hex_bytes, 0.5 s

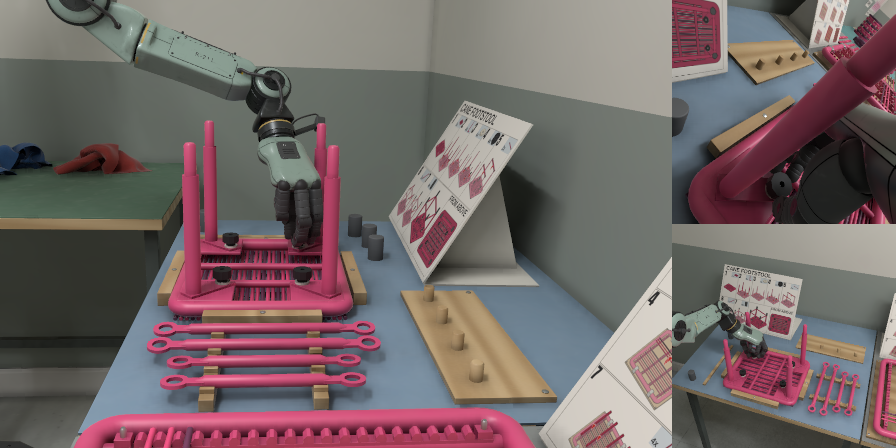R -53 316 1083, 0 100 0, 38 0 -92, 21, tips 10 37 148, 32 75 149, 8 79 150, -14 51 68. Base. Camera 372, 1 27 96, 100 -3 0

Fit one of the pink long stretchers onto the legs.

8047FA7F7800800800B258717B08117E98498137FF8197F38017E0891800800800
